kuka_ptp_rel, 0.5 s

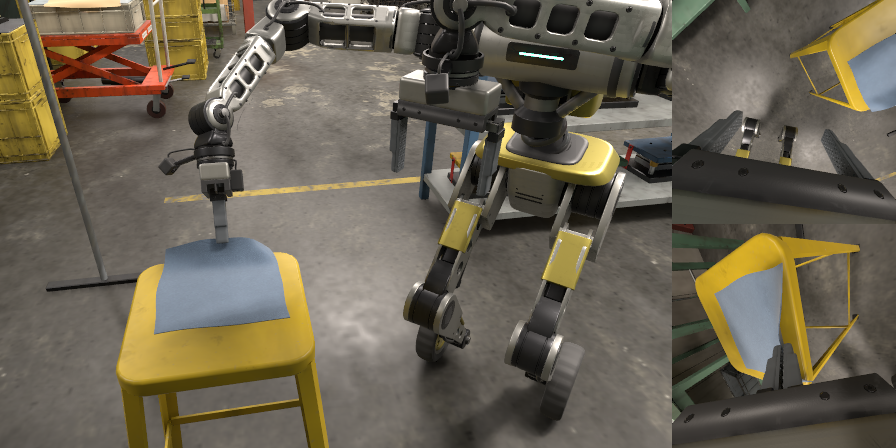R joints 101 65 -126 79 -52 40 38, 535 -371 693, 39 39 -84, -59 -60 -55, 2. L joints 106 7 -89 73 105 -97 67, 465 -16 885, 0 0 -100, 0 -100 0, 110. Torso joints 216. Camera 1035 210 1168, -71 -48 -52, -57 82 0

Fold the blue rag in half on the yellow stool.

R: PTP_REL {A1 -0.02, A2 -13.89, A3 2.97, A4 -9.11, A5 -13.17, A6 17.11, A7 16.36}
R: GRIP(0.0)
